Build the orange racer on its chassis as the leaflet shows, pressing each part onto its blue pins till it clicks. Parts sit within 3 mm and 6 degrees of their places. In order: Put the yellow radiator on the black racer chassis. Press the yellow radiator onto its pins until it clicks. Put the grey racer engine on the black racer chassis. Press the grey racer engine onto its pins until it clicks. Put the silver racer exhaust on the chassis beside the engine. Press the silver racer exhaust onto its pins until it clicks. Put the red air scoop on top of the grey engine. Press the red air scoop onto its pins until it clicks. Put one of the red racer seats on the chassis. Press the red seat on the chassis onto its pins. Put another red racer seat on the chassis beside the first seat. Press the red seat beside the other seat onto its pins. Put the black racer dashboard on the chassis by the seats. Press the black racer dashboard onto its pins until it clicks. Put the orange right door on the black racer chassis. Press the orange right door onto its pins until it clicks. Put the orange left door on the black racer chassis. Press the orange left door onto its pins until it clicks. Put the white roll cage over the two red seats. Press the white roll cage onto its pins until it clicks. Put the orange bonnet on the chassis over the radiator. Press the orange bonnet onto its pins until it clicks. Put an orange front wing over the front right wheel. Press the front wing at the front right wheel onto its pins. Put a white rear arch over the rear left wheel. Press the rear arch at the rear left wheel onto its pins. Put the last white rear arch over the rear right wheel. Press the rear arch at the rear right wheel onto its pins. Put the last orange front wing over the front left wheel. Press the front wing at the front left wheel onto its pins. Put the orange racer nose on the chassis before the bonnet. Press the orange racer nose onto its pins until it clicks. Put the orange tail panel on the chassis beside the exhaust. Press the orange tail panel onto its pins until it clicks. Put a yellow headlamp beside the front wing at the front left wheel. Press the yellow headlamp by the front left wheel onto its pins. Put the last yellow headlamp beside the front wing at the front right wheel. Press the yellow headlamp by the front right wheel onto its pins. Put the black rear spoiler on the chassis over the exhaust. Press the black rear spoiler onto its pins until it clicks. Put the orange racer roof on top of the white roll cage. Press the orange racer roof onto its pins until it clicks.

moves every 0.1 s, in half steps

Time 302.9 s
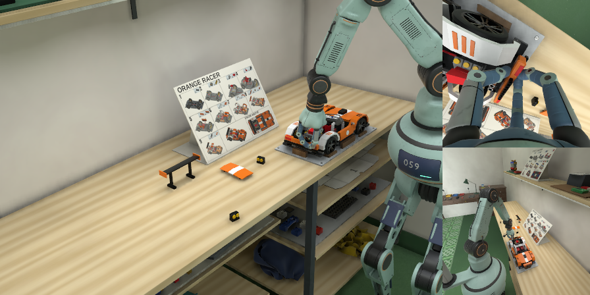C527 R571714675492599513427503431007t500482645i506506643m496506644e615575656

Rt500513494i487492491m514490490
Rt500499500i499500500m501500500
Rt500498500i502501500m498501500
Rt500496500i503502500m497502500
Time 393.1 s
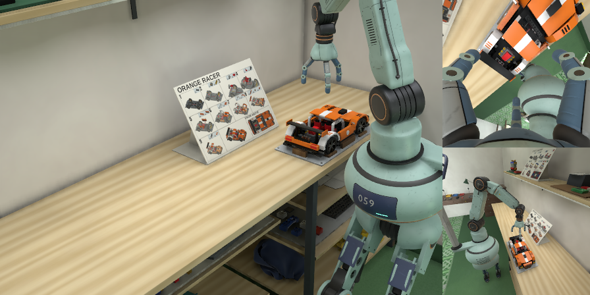C527 R586667705501600499588498453131t500427647i563536647m437537647e603560632

done
